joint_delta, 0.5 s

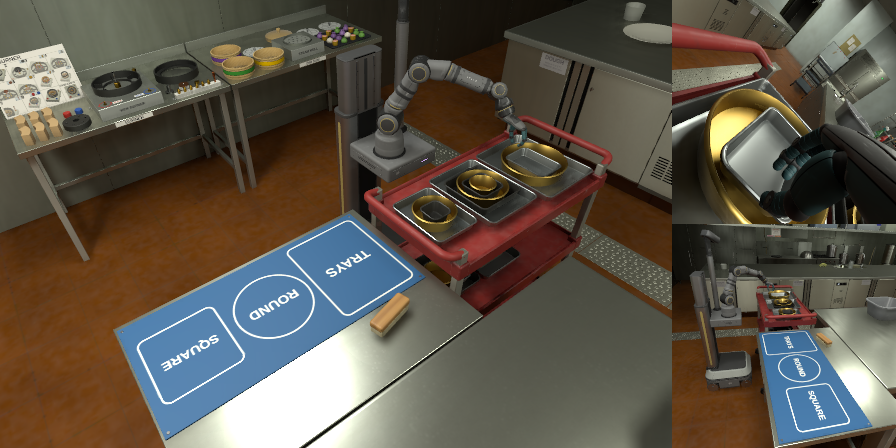R joints -35 18 3 91 -40 42 61, 513 275 948, 10 0 -100, 99 1 10, 24, tips 12 21 105, 18 57 106, 3 57 105. Torso joints 436. Base. Camera 1460 -1241 1990, -63 42 -66, 58 81 -5

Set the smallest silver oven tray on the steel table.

R486539478520458456563499t500500500i500500500m500500500 B500500500
